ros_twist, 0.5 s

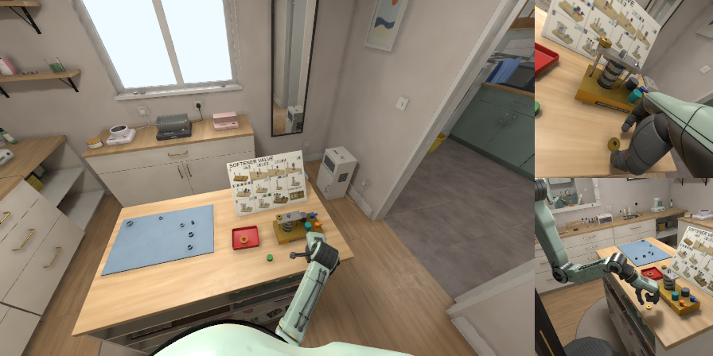R 314 -415 47, 0 0 -100, 73 -69 0, 25, tips 20 26 149, 20 87 150, 8 52 89, -14 48 79. Camera 67 -45 860, 63 -40 -67, -54 -84 -1

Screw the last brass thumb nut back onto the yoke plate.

twist: {linear: {x: -0.001, y: 0.000, z: -0.057}, angular: {x: 0.00, y: 0.00, z: 0.00}}
gripper: {position: 0.024}
thumb: {thumb_x: 0.000, thumb_y: 0.000, thumb_z: 0.000}
index: {index_x: 0.000, index_y: 0.000, index_z: 0.000}
middle: {middle_x: 0.000, middle_y: 0.000, middle_z: 0.000}
ring: {ring_x: 0.000, ring_y: 0.000, ring_z: 0.000}
